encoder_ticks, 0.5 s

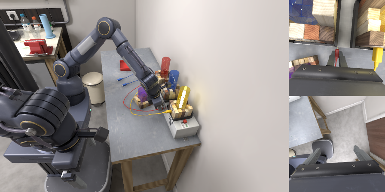R joints -9 -15 -17 103 -23 81 -8, 313 -370 293, 14 0 -99, 0 -100 0, 110. L joints -16 52 8 85 -54 45 69, 585 52 52, 34 7 -94, 22 -98 0, 12. Torso joints 508. Base. Camera 452 -573 754, 5 72 -70, 100 -3 4
1948,1872,1853,3220,1785,2969,1955,110,1868,2638,2134,3014,1438,2562,2828,12,508,0,0,2048

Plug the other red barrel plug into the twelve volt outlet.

1949,1875,1851,3220,1786,2966,1955,110,1889,2658,2153,2977,1431,2576,2809,0,509,0,0,2048
